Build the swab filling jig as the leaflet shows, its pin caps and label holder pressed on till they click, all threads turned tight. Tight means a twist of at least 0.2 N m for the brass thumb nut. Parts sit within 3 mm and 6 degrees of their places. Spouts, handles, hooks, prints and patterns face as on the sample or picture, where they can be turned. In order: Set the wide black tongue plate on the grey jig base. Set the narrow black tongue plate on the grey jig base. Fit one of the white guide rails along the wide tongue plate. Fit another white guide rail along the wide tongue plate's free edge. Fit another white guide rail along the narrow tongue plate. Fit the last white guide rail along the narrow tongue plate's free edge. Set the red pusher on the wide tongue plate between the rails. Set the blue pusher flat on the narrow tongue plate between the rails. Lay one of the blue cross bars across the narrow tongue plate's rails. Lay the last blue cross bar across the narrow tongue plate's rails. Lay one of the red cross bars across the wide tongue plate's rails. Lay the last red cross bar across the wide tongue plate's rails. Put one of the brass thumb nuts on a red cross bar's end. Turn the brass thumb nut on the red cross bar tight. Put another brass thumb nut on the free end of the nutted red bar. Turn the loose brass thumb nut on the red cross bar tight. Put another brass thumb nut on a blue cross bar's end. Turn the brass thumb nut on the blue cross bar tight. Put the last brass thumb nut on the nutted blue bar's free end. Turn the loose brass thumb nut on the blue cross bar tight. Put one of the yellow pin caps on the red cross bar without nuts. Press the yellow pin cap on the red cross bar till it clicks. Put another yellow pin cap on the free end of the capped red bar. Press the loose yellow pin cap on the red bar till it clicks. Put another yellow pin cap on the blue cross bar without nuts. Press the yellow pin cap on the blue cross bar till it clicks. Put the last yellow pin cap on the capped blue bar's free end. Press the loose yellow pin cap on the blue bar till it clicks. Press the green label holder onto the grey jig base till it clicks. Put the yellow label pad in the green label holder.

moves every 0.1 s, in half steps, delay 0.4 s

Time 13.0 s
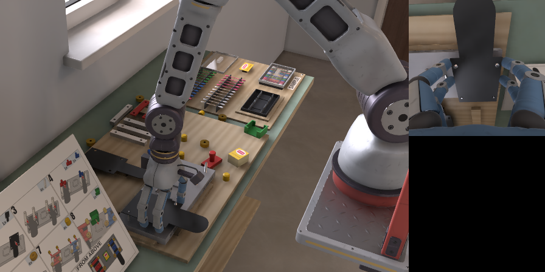C534 R485713478500600500458500409084t518449647i518550647m482550647r482450647e517560477

R500510500
R500508500
hold
hold
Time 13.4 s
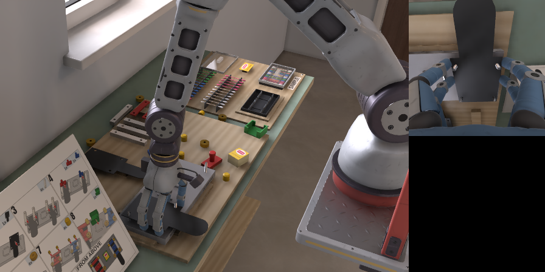C534 R485715478500600500458500409084t518449647i518550647m482550647r482450647e515562477

hold
Rt500503500i500496500m500496500r500505500
Rt500501500i500499500m500499500r500501500
Rt500499500i500501500m500501500r500499500
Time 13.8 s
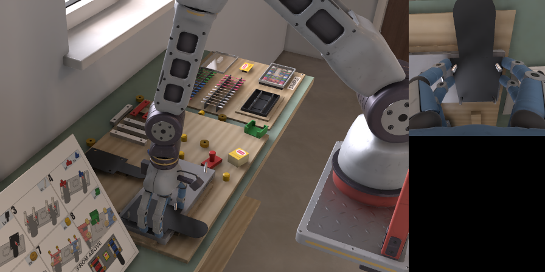C534 R485716478500600500458500409086t518449647i518551647m482551647r482449647e514563477

hold
Rt500499500i500501500m500501500r500499500
Rt500499500i500501500m500501500r500499500
Rt500496500i500503500m500503500r500496500
Rt500494500i500506500m500506500r500494500
Ri500506500
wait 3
